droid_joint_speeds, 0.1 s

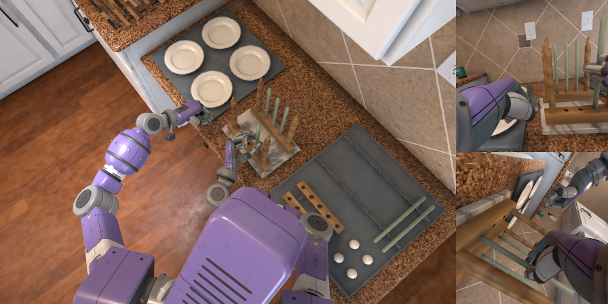R joints 76 11 -84 99 -40 -96 -1, 560 -14 178, 66 -75 -4, 75 66 1, 11, tips 15 33 125, 24 59 126, 6 59 125, -10 43 55. L joints 70 43 -44 76 100 -40 -19, 627 163 112, 7 -57 -82, -88 36 -32, 0, tips 35 -65 102, 21 -42 63, 5 -40 64, -10 -38 59. Torso joints 418. Base. Camera 192 -50 1118, 31 12 -94, 22 -98 -5

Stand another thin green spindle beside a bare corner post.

[0.03, -0.07, -0.08, 0.01, 0.01, -0.12, 0.00, 0.83, -0.001, -0.014, 0.000, -0.001, 0.025, 0.001, 0.000, 0.013, -0.001, 0.000, -0.010, 0.020, 0.04, 0.07, -0.04, 0.11, -0.11, 0.04, 0.18, 1.00, 0.000, 0.000, 0.000, 0.000, 0.000, 0.000, 0.000, 0.000, 0.000, 0.000, 0.000, 0.000, 0.001, 0.000, 0.000, 0.00]
